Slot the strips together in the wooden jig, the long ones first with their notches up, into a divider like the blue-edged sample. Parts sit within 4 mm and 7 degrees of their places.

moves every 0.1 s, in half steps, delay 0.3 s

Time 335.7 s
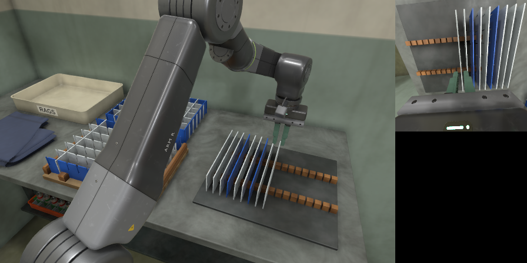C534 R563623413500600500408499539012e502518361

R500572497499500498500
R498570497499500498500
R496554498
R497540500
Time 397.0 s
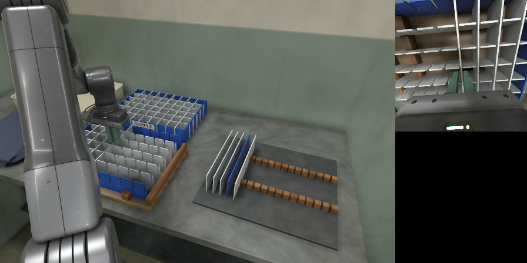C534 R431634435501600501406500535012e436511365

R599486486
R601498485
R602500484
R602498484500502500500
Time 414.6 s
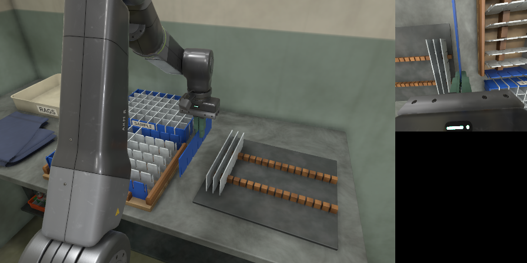C534 R497621420500600500407500537002e467503355

R431508491
R458506494
R480502497
hold
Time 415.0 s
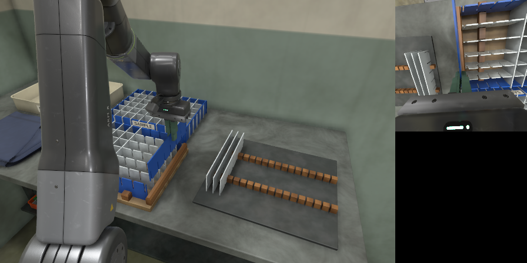C534 R478624419501600500406501535002e459502354

hold
hold
hold
hold
R503500498
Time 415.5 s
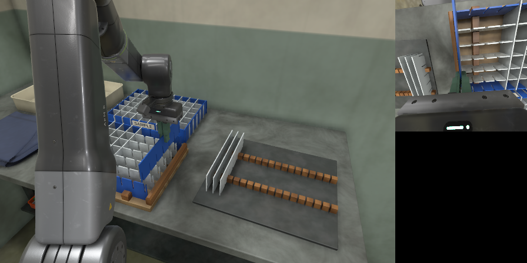C534 R476624419500600500406500535002e458502353

hold
hold
R500498497
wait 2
R500506497501500502500
R499516496503500500500
R499528496
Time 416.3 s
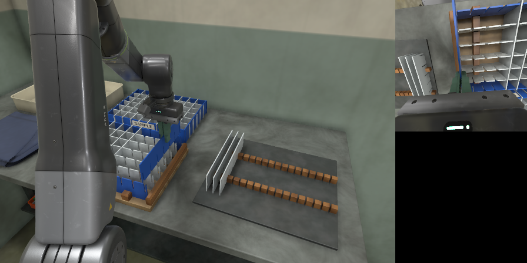C534 R476624419500600500406500535002e458502354

R499536498
R500534500
R500530500
R500520497
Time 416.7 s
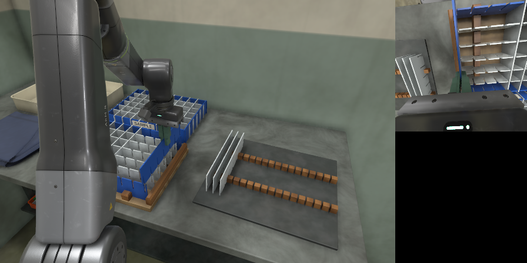C534 R476629418500600501406500535002e458504357

hold
hold
hold
R500506497502500499500
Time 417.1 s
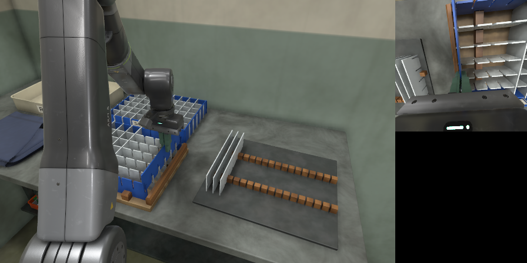C534 R476634419500600501406500535002e458505360

R500514497
R500518497502500499500
R499520498
R499522498
R500526497
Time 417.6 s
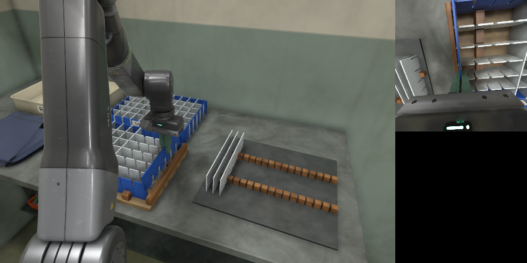C534 R476636418500600502406500535002e458506361

R500528497498500501500
R502526499497500502500
R500520497
R500514497
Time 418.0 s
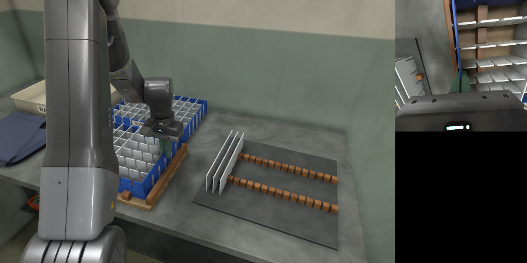C534 R476641419501600502406500535002e458509365

hold
hold
R500500500
hold
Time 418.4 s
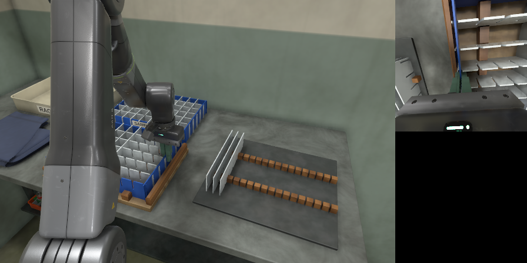C534 R476644419500600502406499535002e458510367

hold
hold
R500498497500500500500
hold
hold
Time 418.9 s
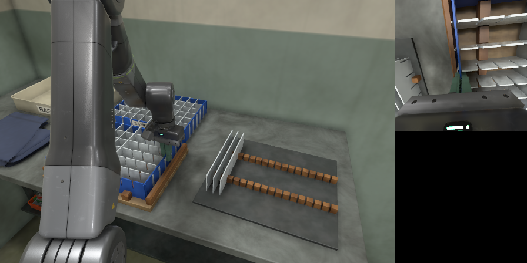C534 R476644419500600502406500535002e458510366

hold
hold
R500498500500500500510
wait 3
R500500497
hold
R499494496
R499484496
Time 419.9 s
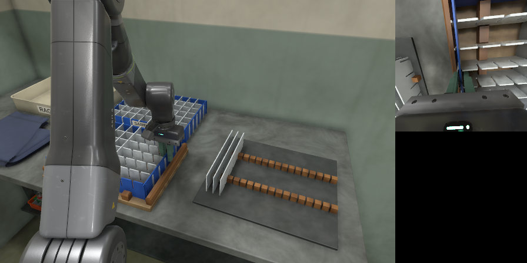C534 R476644419500600502406500535012e458510367

R502462496
R503432498
R520416500
R548420504500502500500
R575444507
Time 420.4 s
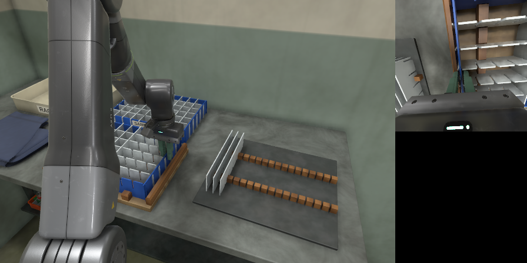C534 R476638419500600502406500535012e458506360

R592474509498502501500
R600492511
R603498511499502498500
R603500511499504498500
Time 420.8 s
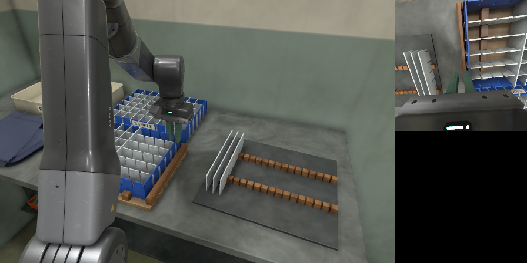C534 R488623420500600502407499536012e465503355

R602500509
R600500511500502500500
R597500510
R580500508499502498500
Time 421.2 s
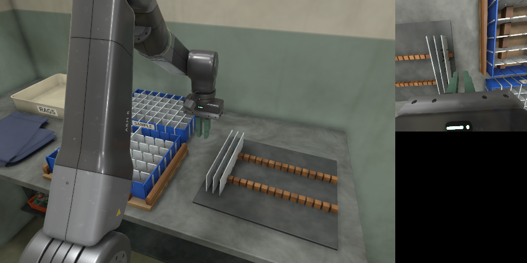C534 R511623423500600501407499538012e476507360

R555498504
R530498503
R510498500502500499500
hold
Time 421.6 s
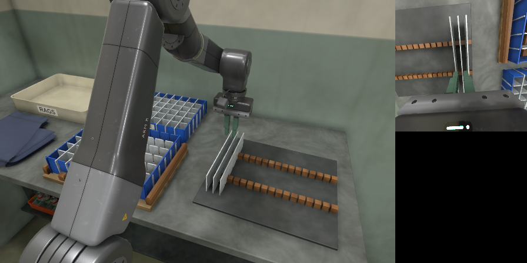C534 R531623425499600500408499539012e485513364

hold
hold
hold
hold
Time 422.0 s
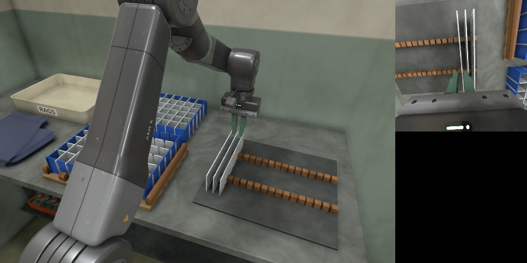C534 R533623425500600500408500539012e486513364

R497500500
hold
R497498500
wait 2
R499514498
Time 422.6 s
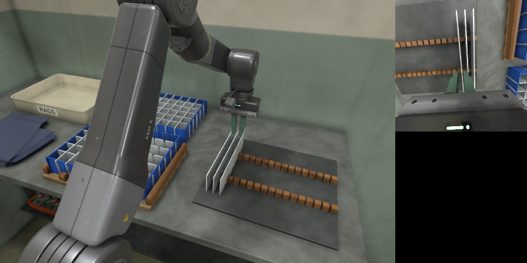C534 R533623426500600500408500539012e486513364

R499534498
R499560498
R500572500500502500500
R500568500
R499554498
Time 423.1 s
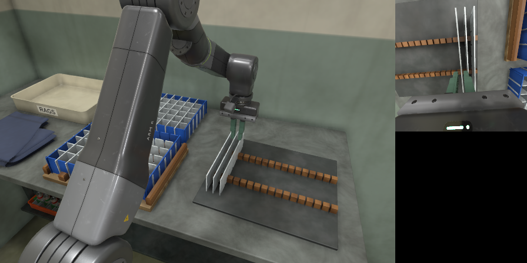C534 R533631426500600500408500539012e487516367

R498540497
R499530498
R500516500
hold
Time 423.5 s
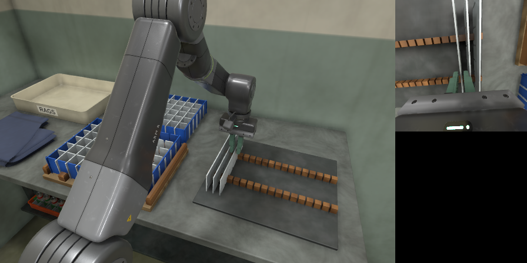C534 R533644426500600500408500540012e490522373

hold
R499498498500500500488
hold
R499498498
hold
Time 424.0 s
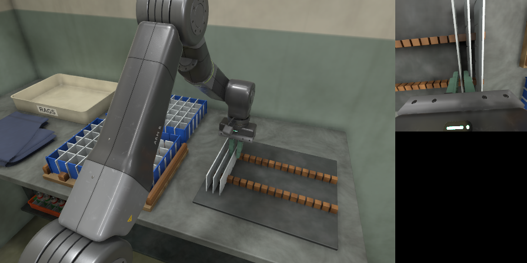C534 R533646426500600500408500540012e490523374

hold
hold
hold
hold
R499484498
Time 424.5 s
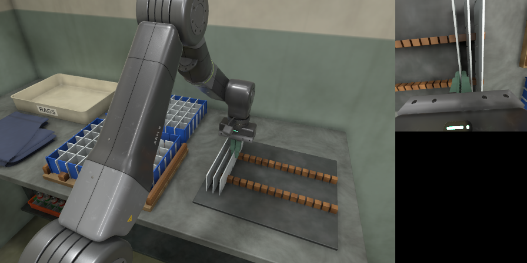C534 R533646426500600500408500540002e490523374

R499466498
R499442498
R497424500
R489414498
R474416499
R444440502
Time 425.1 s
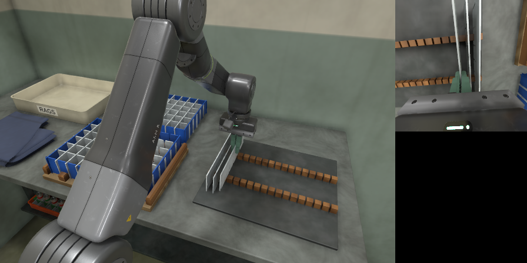C534 R533637426500600500408500540002e488517369

R414470501500498500500
R400490502
R397496502500498500500
R397500502500498500500
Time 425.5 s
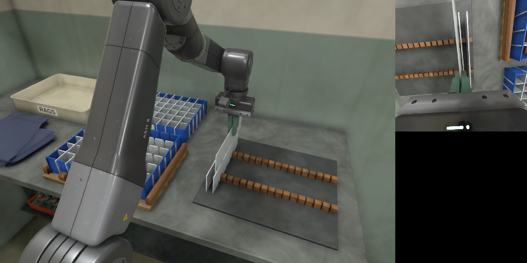C534 R524622426500600500408500540002e479510362

R397500502500498500500
R398500501
R398498501501498502500
R398498501
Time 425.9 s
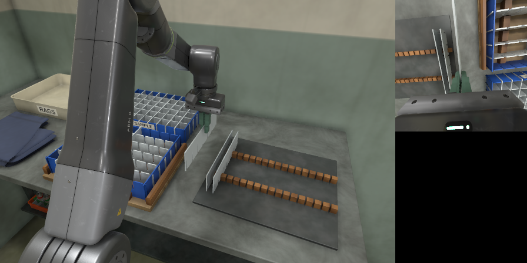C534 R501621427501600500408501538002e468506360

R397498502500498500500
R398500503500496500500
R400504502
R403508500
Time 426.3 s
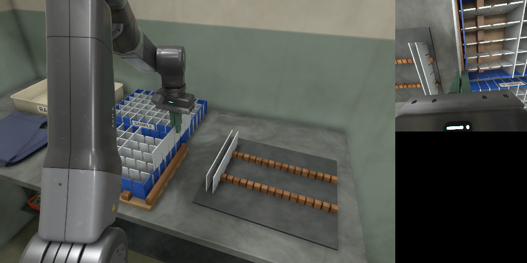C534 R479621428501600500407500537002e458504358

R410510499
R433508500500498503500
R458504501
R482502499
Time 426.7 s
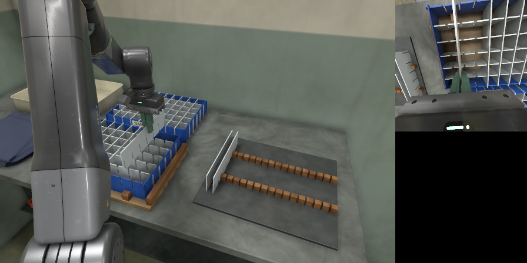C534 R456623428501600500407501536002e448504358

hold
hold
hold
hold
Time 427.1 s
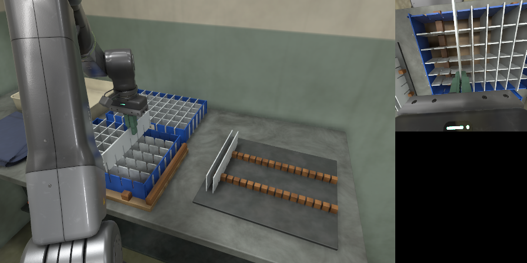C534 R448624429500600500406500535002e446505358

hold
R503498498
hold
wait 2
R500506497502500499500
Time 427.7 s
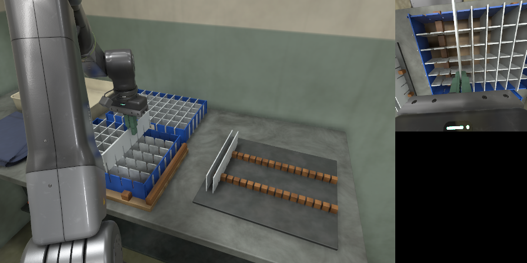C534 R449624429500600500406500535002e446505358

R499518496503500498500
R500530497
R502536499
R500536497
R500530497
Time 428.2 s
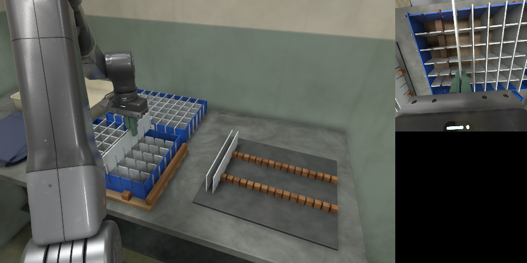C534 R448627428501600501406500535002e445506360

R500518497
hold
hold
hold
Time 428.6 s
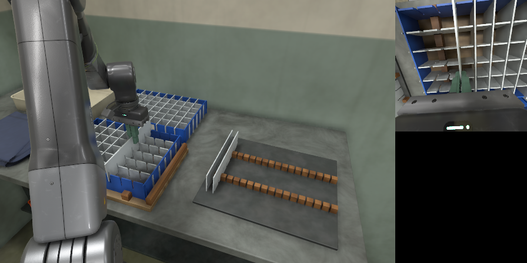C534 R448634429501600501406500535002e444509364

R500504497
R500510497503500500500
R502516499
R502520499
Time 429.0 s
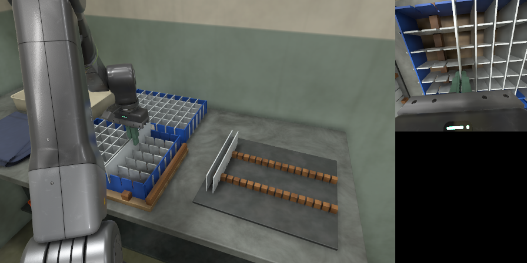C534 R448635429501600501406500535002e444509364

R502522499500500500500
R500526497
R502528496
R502526499497500502500
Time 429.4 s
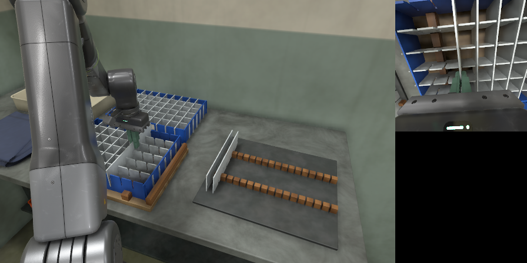C534 R448639429501600502406500535002e444511366

R500520497
R502514496
R502510496
hold
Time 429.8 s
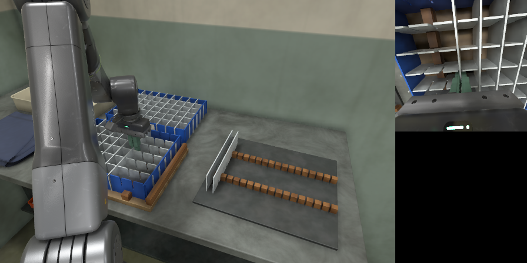C534 R449644429500600502406499535002e443513370

hold
R502500499500500500500
hold
hold
hold
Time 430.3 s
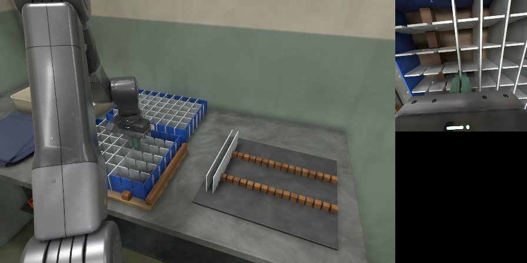C534 R449644429500600502406499535002e444513370

R502500499500500500510
hold
hold
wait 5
R500494497
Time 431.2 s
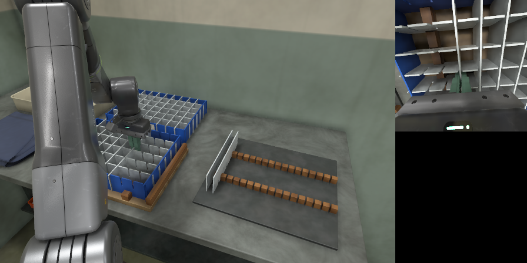C534 R449644429500600502406499535008e444513370

R499484496
R501466494
R504436495
R518418497
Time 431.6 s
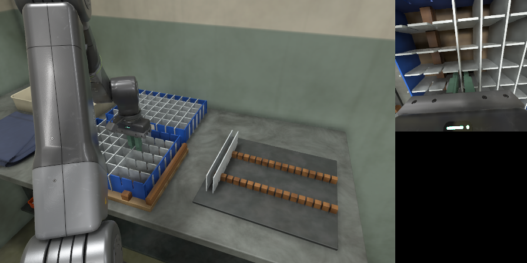C534 R449643429500600501406499535012e444513369

R543420498499502498500
R569438499
R588464497498502501500
R598486497
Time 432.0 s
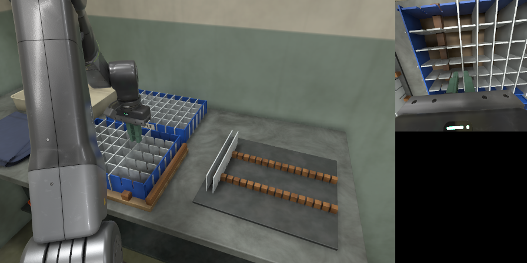C534 R453627429500600501406500535012e447506360

R602498497500502500500
R602500497
R602500497500502500500
R602500497
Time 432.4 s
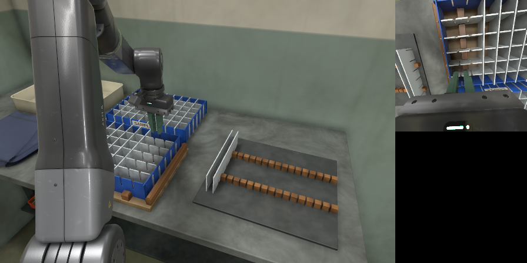C534 R474623428500600501407499536012e457505359

R602500497499502498500
R602498497
R602498497502502499500
R600500498502502499500
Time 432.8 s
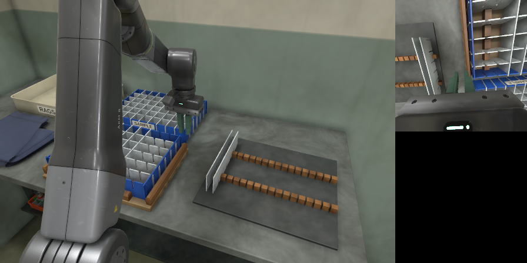C534 R497623428499600500407499538012e468507361

R598500497
R585500497499502498500
R560498498
R533498498
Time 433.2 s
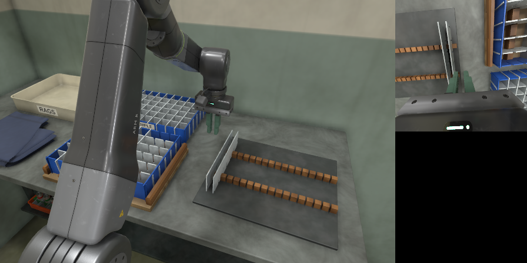C534 R519623428499600501408499539012e479511364

R513498498
hold
hold
hold
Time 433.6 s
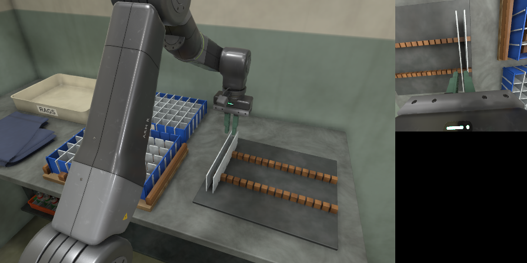C534 R528623428500600500408500539012e484513365

hold
R497498500
R496498501
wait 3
R499516498
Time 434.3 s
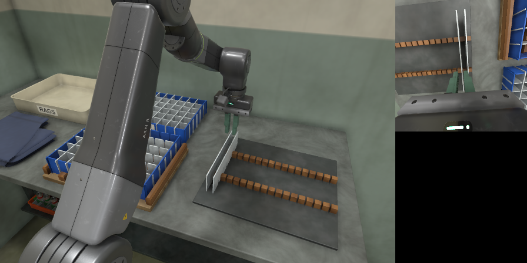C534 R528623428500600500408500539012e483513365

R499536498
R499558498
R500572497
R500570497
R499556498
